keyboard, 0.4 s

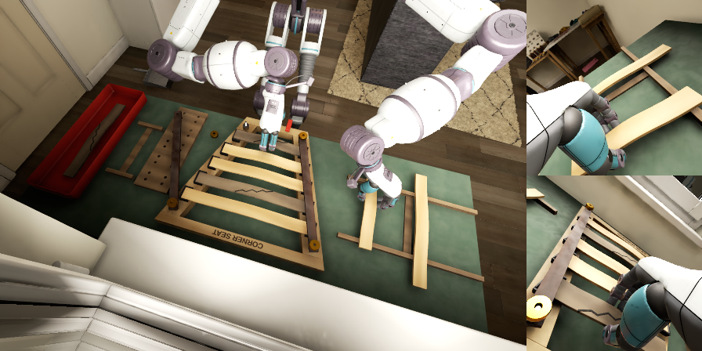R 50 720 536, -4 100 0, -28 -1 -96, 32, tips 21 32 153, 34 84 155, 9 84 154. L 376 754 330, 0 100 0, -95 0 30, 32, tips 22 -33 153, 33 -86 154, 9 -85 154. Base. Camera 789, 3 88 48, 100 -3 0

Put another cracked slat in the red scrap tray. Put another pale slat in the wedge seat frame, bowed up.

R> a6 r2 w2 j1 x15 thumb -1 -12 4 index 1 7 2 middle 1 7 2 L> r37 x15
